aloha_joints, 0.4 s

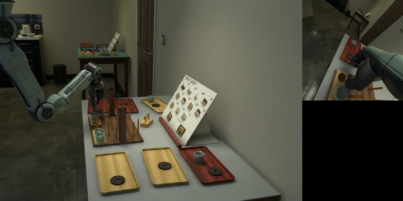R joints -26 15 107 24 -94 -34, 514 315 100, -1 -1 -100, 38 93 -1, 56, tips 19 18 148, 31 94 150, 8 94 150, -13 48 80. Torso joints 645. Base. Camera 172 -1297 648, 38 87 -31, 92 -40 2
[-0.449, 0.268, 1.875, 0.412, -1.636, -0.598, 0.49, 0.019, 0.018, 0.148, 0.031, 0.094, 0.150, 0.008, 0.094, 0.150, -0.013, 0.048, 0.080, 0.645, 0.000, 0.000, 0.000]

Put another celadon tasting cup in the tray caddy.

[-0.652, 0.399, 1.674, 0.190, -1.455, -0.273, 0.49, 0.019, 0.019, 0.148, 0.031, 0.094, 0.150, 0.008, 0.094, 0.150, -0.013, 0.048, 0.079, 0.645, 0.000, 0.000, 0.000]
